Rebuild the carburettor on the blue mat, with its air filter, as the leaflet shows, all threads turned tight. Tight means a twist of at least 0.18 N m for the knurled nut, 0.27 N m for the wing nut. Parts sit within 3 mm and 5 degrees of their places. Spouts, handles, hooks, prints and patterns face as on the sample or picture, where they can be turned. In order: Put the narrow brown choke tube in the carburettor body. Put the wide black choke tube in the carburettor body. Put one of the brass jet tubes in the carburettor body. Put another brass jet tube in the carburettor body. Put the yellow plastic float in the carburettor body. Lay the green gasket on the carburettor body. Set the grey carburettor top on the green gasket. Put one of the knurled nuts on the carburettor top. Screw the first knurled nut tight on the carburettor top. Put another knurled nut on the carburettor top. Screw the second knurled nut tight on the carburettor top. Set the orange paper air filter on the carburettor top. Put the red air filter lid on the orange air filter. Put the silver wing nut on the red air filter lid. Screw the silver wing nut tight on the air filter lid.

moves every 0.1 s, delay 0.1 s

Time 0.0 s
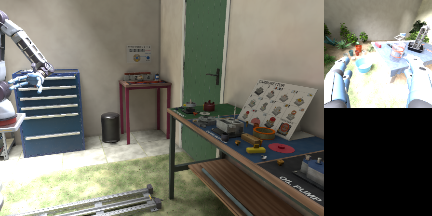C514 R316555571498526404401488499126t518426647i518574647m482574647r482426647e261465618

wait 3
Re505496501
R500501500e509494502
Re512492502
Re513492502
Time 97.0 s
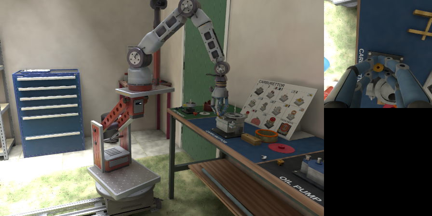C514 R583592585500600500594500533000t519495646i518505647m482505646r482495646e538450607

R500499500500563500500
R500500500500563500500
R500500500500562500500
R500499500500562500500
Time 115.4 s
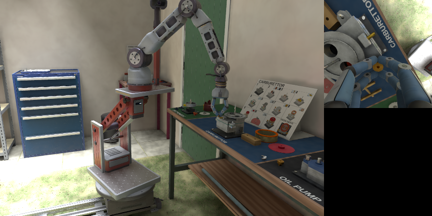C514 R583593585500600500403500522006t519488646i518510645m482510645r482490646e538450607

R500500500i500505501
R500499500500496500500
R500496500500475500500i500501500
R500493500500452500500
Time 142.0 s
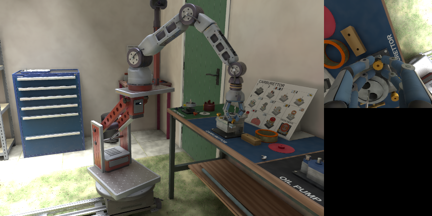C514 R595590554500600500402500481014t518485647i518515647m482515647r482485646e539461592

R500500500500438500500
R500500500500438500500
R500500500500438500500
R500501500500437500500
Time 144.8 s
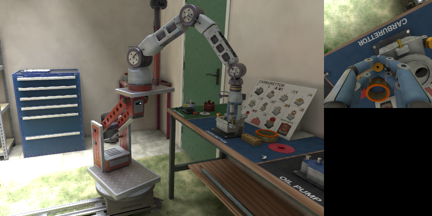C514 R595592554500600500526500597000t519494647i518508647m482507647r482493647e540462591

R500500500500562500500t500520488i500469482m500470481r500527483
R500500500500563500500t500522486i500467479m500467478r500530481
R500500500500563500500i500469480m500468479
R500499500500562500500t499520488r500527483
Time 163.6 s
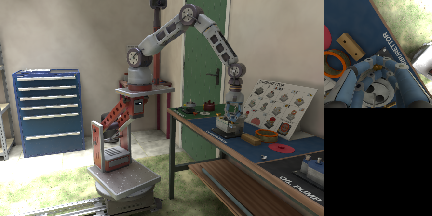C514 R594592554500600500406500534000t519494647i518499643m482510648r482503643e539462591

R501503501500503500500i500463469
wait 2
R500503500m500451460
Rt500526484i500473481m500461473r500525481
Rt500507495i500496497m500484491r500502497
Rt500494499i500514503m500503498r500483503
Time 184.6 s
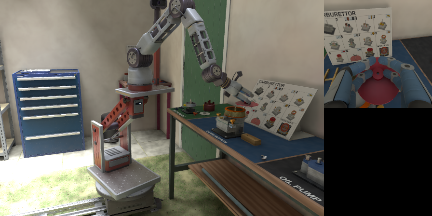C514 R611565565583552520525498403004t519489643i518509643m482520646r482479646e524452585

R480508535500495500500
R486507523
R493504511500498500500
hold
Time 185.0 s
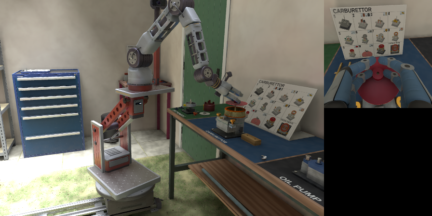C514 R604568575582552524529498404004t519489643i518509643m482520646r482479646e524450587

hold
R500500500
R500501500
R500504500499500502500
R500508500497500503500
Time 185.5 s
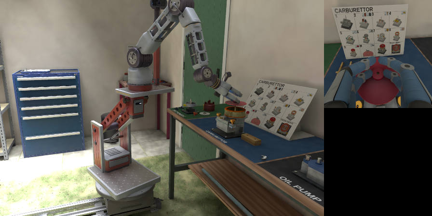C514 R604568575582552524530498404004t519489643i518509643m482520646r482479646e524450587

R500511501
R500513500
R500513500
R500512500
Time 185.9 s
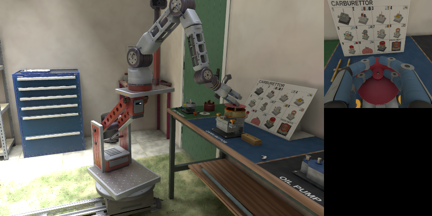C514 R604573575581554523530496405004t519489643i518509643m482520646r482479646e527453585

R500509500
hold
hold
hold
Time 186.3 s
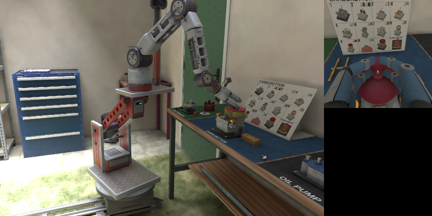C514 R604576575581554523530496405004t519489643i518509643m482520646r482479646e528455585

Rt500499501
Rt500496501i500504501m500494498r500507498
Rt500489502i500513503m500502500r500499500
Rt500485503i500518504m500508501r500493501
Ri500515503m500508501r500492501
Rt500494501
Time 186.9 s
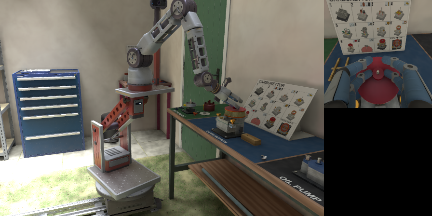C514 R604576575581554523530496405031t519476646i518522646m482524646r482476646e528455585

Rr500496500
Rm500501500r500497500
R500499500
R500493500
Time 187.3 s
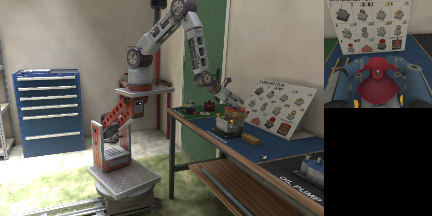C514 R604576575581554523530496405039t519472647i518528647m482528647r482471646e528455585

R500486500
R500484500r500501500
R500487500
R501492500
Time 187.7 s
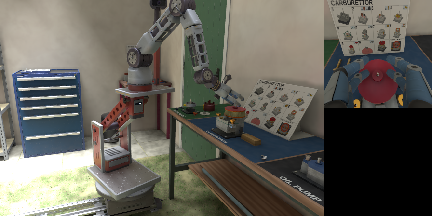C514 R604571575581554523529496405039t519472647i518528647m482528647r482471646e525450587

Rr500501500
hold
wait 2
R499499501
Re499499501
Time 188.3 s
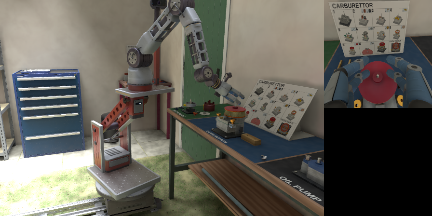C514 R604569576581554523530496405039t519472647i518528647m482528647r482472646e525450587

Re499500501
Re498501501
Re497501502
Re496501503
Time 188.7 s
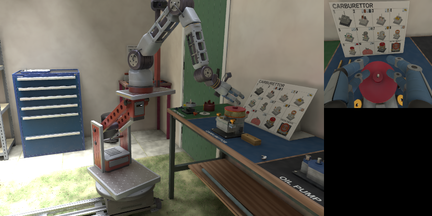C514 R604570575581554523529496405039t519472647i518528647m482528647r482472646e524450588

R500498501e495501503
Re495502504
R500499500e494503504
Re493504505
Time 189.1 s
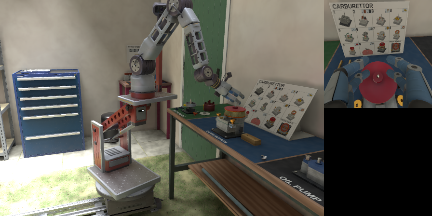C514 R604569576581554523529496405039t519472647i518528647m482528647r482472646e522451589

R500500500e492505505
Re492506506
R500500500e492506506
Re493506506
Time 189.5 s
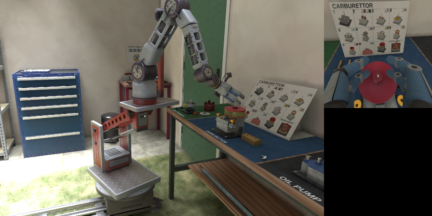C514 R604569576581554523530496405039t519472647i518528647m482528647r482472646e519453592

R500500500e494505504
R500501499e496504503
Re497503502
hold
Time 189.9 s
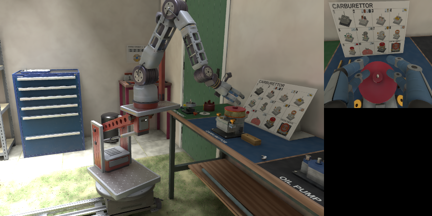C514 R604569575581554523530496405039t519472647i518528647m482528647r482472646e516455593

hold
hold
hold
R495500486495492501500t500503500i500497500m500497500r500502500
R489500472491484503500t500503499i500496499m500496499r500503499
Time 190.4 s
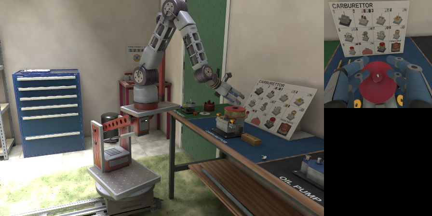C514 R604569575580555523531496405039t519472647i518528647m482528647r482472646e516455592

R486504459487477506500t500506499i500491498m500491498r500508499
R488508454485473507500t500501500i500499500m500499500r500502500
R493514449483470508500t500503500i500496500m500497500r500503500
R498519449482469508500t500498501i500503501m500503501r500498501
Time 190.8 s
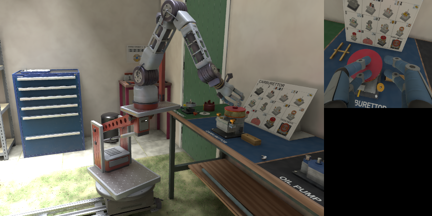C514 R599572558565566536561482423030t519477646i518522646m482523646r482477646e517462580

R505524451482469508500
R509527454483470508500
R513529456483471507500t500499500
R514529457483471507500i500501500
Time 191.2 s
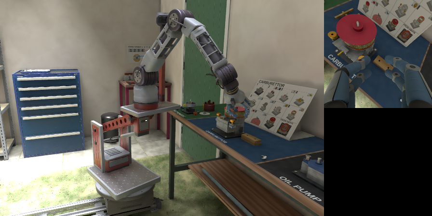C514 R600582538539582541590476463033t519475647i518524647m482525647r482476647e528477568

R514529457483472507500
R514528457483472507500
R513527456483472506500
R512527456484472506500
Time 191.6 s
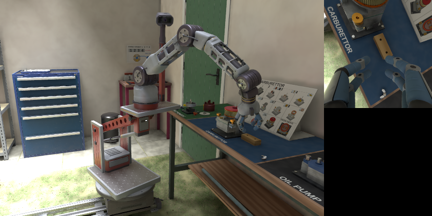C514 R605595519515594531598482508034t519475647i518525647m482525647r482475647e539497561

R510525456484473506500
R509523459485475506500
R507516468488480505500
R505511478492487503500
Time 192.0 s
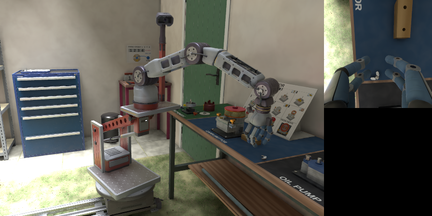C514 R609605501498599512589496546034t519475647i518525647m482525647r482475647e547516557

R503505489495493501500
hold
hold
hold
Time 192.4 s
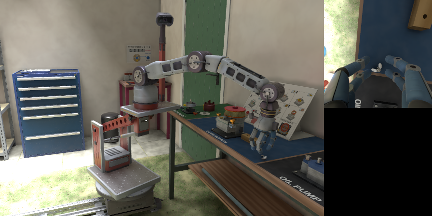C514 R610607497496600506584500554034t519475647i518525647m482525647r482475647e548519557

R506505498501501500500
R511509496501502500500
R509512496
R504508498
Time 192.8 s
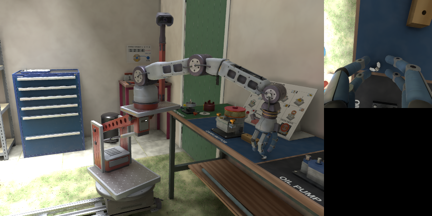C514 R613609496496600507585500553034t519475647i518525647m482525647r482475647e550528556

R502508499
R501507500
hold
R500500500
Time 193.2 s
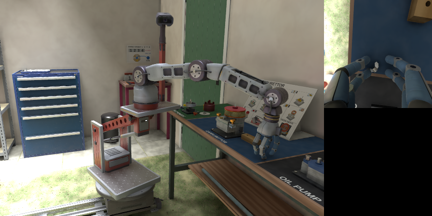C514 R613612496496600507585500553034t519475647i518525647m482525647r482475647e550531556

R499494500
R497489501
R492489502
R488493503
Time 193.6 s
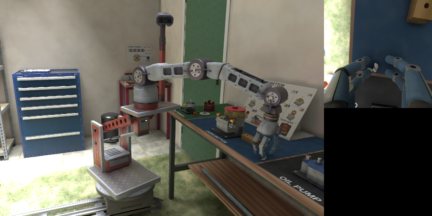C514 R613609496496600507585500553034t519475647i518525647m482525647r482475647e549525556

R490497502
hold
hold
hold
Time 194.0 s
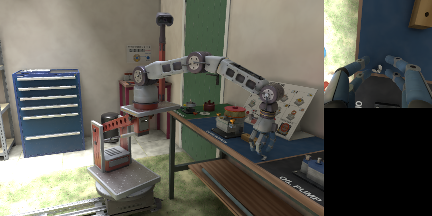C514 R609608496496600507585500553034t519475647i518525647m482525647r482475647e548521556

R502506504t500502500i500498500m500498500r500502500
R502511508t500505500i500495500m500495500r500505500
R502514507t500505500r500505500
R501512502t500505500i500495500m500495500r500505500
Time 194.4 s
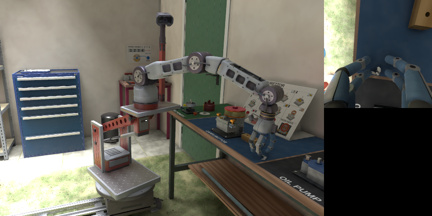C514 R610611498496600507585500553028t519478647i518522647m482522647r482478647e549521557

R500509500t500502500i500498500m500498500r500502500
Rt500505498i500493498m500493498r500507498
Rt500502500i500499500m500499500r500501500
Rt500502500i500498500m500498500r500502500
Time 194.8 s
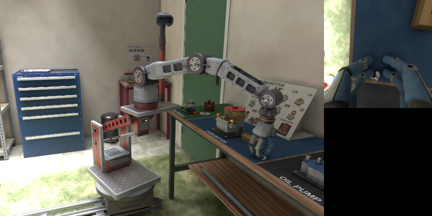C514 R610614499496600507585500553017t519483646i518517646m482517646r482484646e549522557

Rt500504499i500494498m500494498r500506498
Rt500502500i500498500m500498500r500502500
Rt500504501i500497501m500497501r500503501
Rr500502502
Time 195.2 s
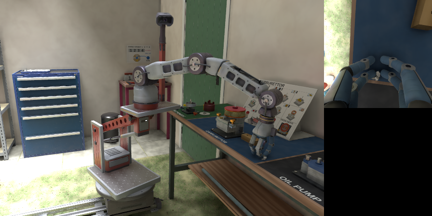C514 R610614499496600507585500553011t519487646i518514646m482514646r482487646e549522557

Rt500504501i500496501m500497501r500504501
Rt500505500i500495500m500495500r500505500
Rt500506500i500495500m500497500r500503500
R500499500t500505499i500494499m500500499r500501499
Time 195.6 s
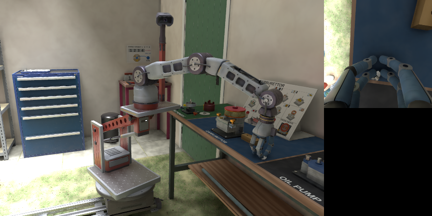C514 R610614499496600507585500553000t519493647i518509647m482512648r482489648e549522557

R500495500t500501499i500498499m500496498r500504498
R500490500t500504497i500494497m500491496r500509496
R500487500t500503499i500496498m500492498r500508498
R500488500t500503499r500507498
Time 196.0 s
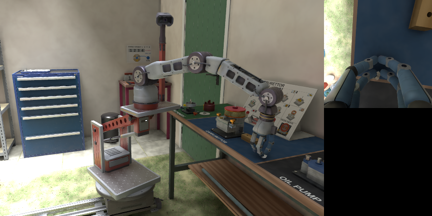C514 R610610499496600507585500553000t519494646i518507646m482512647r482490647e548520557

R500492500m500493498
hold
hold
hold
R499493510508508499500
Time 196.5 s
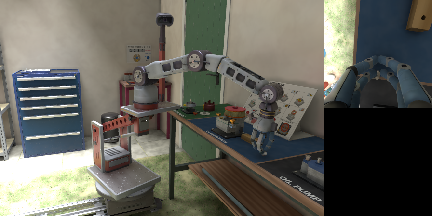C514 R610608499496600507585500553000t519494646i518507646m482512647r482490647e548519557

R497487520517517498500
R495483524521523497500
R495483527523524497500
R495481528523524496500
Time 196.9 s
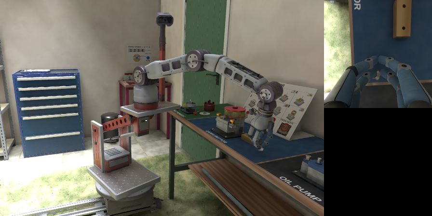C514 R609603507503595530595488529000t519494646i518507646m482512647r482490647e544516554

R495481528524524496500
R495480526524524497500
R495482524524524497500
R495482524524524496500
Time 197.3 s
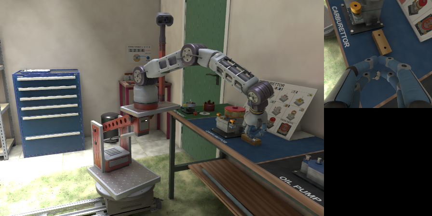C514 R607595519522580555598480490000t519494646i518507646m482512647r482490647e537508552

R495482525524525496500
R495482525523525497500
R495481525523524497500
R495481525523523497500
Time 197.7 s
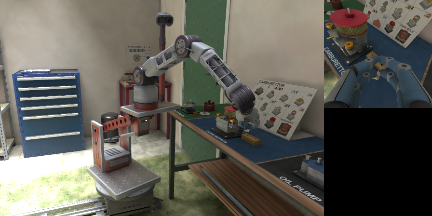C514 R606587530547558566586486451000t519494646i518507646m482512647r482490647e530497552

R495481525523523497500
R495482524523524496500
R496484524523524496500
R496487523523524497500
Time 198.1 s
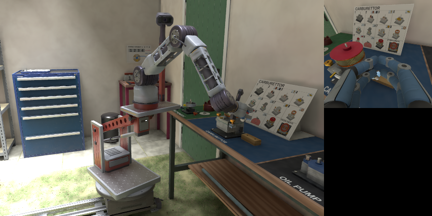C514 R604578540572533561563504423000t519494646i518507646m482512647r482490647e524487555

R496488524523524497500
R496487527523523496500
R496487532522523496500
R495493532520521497500t500502498
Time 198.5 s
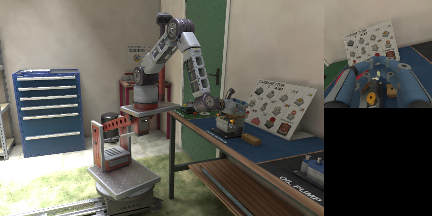C514 R603572550591512540535530411000t519494646i518507646m482512647r482490647e523480561

R495498528517518498500
R497501517510510498500t500502499
R499499507504503499500
R500501500
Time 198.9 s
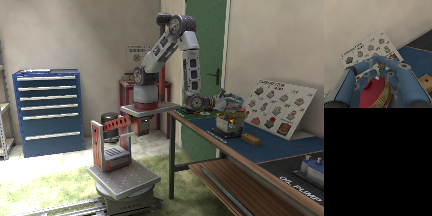C514 R602571559598503522518547413000t519494646i518507646m482512647r482490647e525478565

R500500499500500500500
R500500499
hold
hold
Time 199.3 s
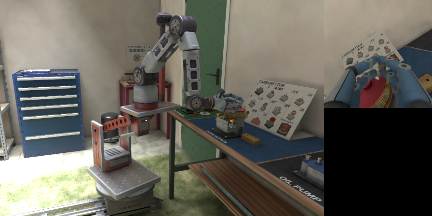C514 R602571559598503522518547414000t519494646i518507646m482512647r482490647e525478565

Rt500503499
R500503500502499501500
R500508499505498502500
R500510499506498502500
R500509500t500502499
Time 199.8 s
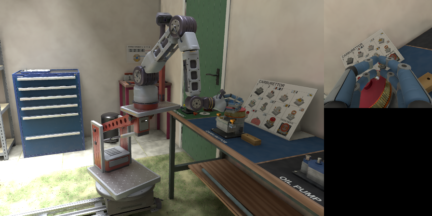C514 R602573559597504524518551416000t519494646i518507646m482512647r482490647e526480563

R500507500
hold
hold
hold
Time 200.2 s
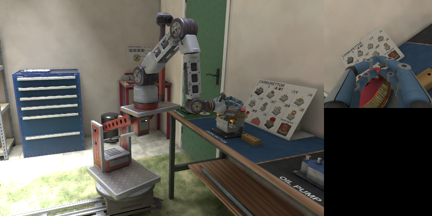C514 R602575559597504524519553417000t519494646i518507646m482512647r482490647e527482562

hold
Rt500501499i500498498m500494497r500506497
Rt500496500i500503500m500498499r500501499
Rt500491500i500508500m500503499r500495499
Rt500490501i500509501m500505500r500493500
Rm500505500r500494500
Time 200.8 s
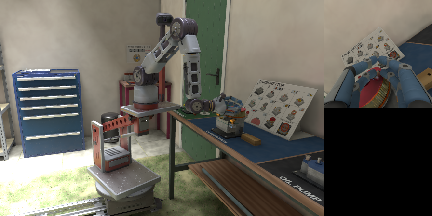C514 R602575559597504524518553417008t519488646i518512646m482513647r482487646e527481562

Rm500503500
Rr500499500
hold
R498498498
R495493495
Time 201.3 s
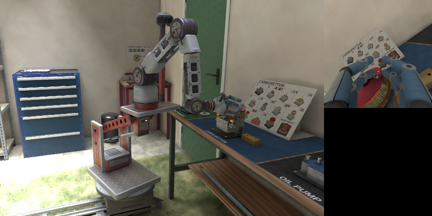C514 R602575559597504524518553417017t519483647i518516646m482517647r482483647e526481562

R490491493
R484492493
R485496494
R492498498
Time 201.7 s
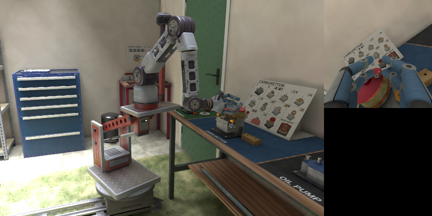C514 R597572556597504524518553417017t519483647i518516646m482517647r482483647e521479561

hold
hold
hold
R503497502489490505500t500499500i500502500m500501500r500499500
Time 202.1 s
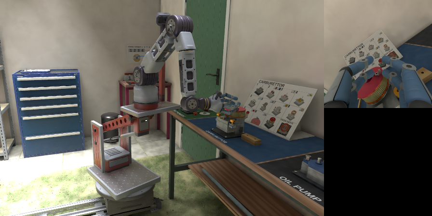C514 R596572556597504524518553417017t519483647i518516646m482517647r482483647e521478561

R506494504478479509500
R506492503473474511500i500501500
R506495503473474511500
R506495504472475511500
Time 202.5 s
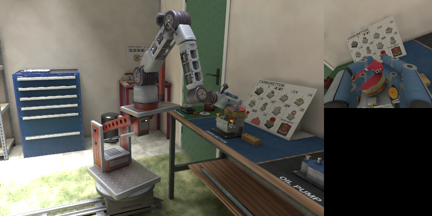C514 R598570558582530548541527413020t519482647i518518646m482518647r482482647e518471568

R507496505472475511500
R507495506472474512500
R508495506472474512500
R507496507472475511500
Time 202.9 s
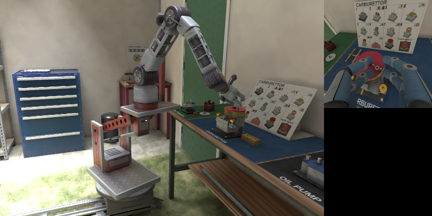C514 R600569561555563555569502428020t519482647i518518646m482518647r482482647e520465578

R507497507473475511500
R506498506473474512500
R506499506472474512500
R505501507472474511500
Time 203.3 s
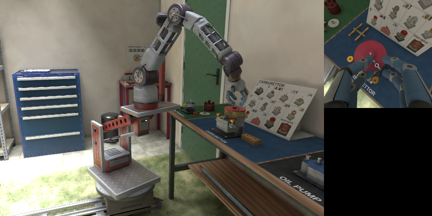C514 R601569563525589539591492460020t519482647i518518646m482518647r482482647e525462588

R505502507472475511500
R504506505472475512500
R503506504474476511500
R502504502483484507500
